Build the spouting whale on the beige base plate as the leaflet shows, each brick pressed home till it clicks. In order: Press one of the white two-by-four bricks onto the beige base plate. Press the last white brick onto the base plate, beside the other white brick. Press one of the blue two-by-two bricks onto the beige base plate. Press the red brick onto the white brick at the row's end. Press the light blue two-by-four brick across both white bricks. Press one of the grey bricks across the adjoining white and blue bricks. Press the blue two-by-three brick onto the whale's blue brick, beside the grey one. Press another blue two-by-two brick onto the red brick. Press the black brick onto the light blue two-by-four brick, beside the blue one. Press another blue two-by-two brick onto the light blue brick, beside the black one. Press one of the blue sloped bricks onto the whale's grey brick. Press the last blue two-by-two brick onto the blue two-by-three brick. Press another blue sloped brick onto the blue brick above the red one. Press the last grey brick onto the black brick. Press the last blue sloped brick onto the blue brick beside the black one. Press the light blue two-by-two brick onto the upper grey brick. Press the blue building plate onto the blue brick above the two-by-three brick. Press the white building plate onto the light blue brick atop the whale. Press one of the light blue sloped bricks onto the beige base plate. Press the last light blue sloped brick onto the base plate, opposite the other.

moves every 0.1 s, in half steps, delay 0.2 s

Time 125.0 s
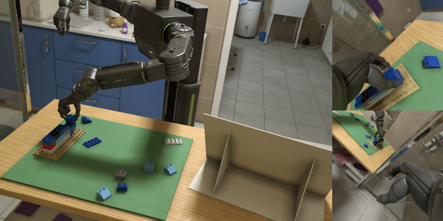C528 R391618648500600500488500401054t513506604i520572606m506572605r492534555l482533550e417591739 L427664527500600500596500473026t512483604i520444605m505444606r491465547l482465543e520600521

L495506506
L497506505
L501508503
L502508501
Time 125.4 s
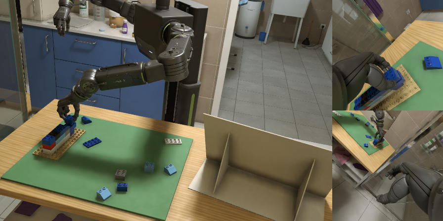C528 R391618648500600500488500401054t513506604i520572606m506572605r492534555l482533550e417591739 L426665527499600500596501472026t512483604i520444605m505444606r491465547l482465543e519600521

L502512501
L502514501
L502518501
L502522501
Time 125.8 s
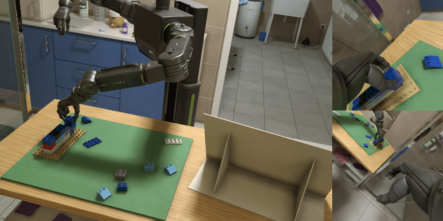C528 R391618648500600500488500401054t513506604i520572606m506572605r492534555l482533550e417591739 L425666528498600500596502471026t512483604i520444605m505444606r491465547l482465543e519601521

hold
hold
L503508499
L503502499
L503500499
